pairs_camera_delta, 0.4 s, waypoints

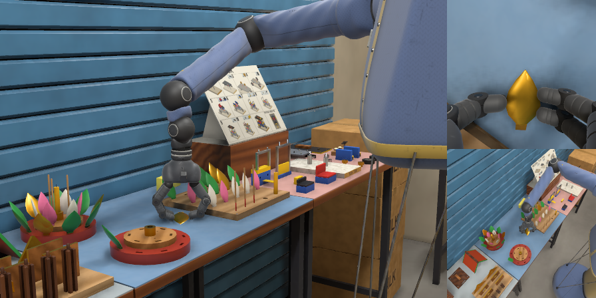R -123 203 1722, -1 99 17, -100 0 -8, 41, tips 0 -32 158, 15 30 160, -15 32 160. Base. Camera 503, -1 -98 -19

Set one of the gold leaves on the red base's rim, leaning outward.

position x=+0 y=-10 z=+0 rotation rx=-0.7 ry=+0.1 rz=-0.6 grip=-6 thumb thumb_x=+0 thumb_y=+3 thumb_z=-1 index index_x=+0 index_y=-2 index_z=+0 middle middle_x=+0 middle_y=-3 middle_z=-1 | base forward=+0 left=+0 turn_left=+0.0
